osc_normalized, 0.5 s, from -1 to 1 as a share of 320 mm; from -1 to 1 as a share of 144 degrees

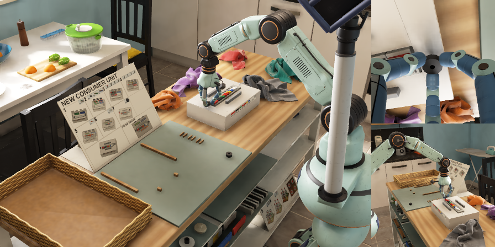R 575 -69 106, 0 0 -100, 72 70 0, 20, tips 0 -18 146, 15 8 146, -16 9 146. Base. Camera -330 1342 1074, 49 -68 -54, -81 -59 0

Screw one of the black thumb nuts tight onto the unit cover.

[-0.006, 0.004, -0.003, 0.000, 0.000, 0.000, 0.93, 0.000, 0.000, 0.000, 0.000, 0.000, 0.000, 0.000, 0.000, 0.000, 0.000, 0.000, 0.000]
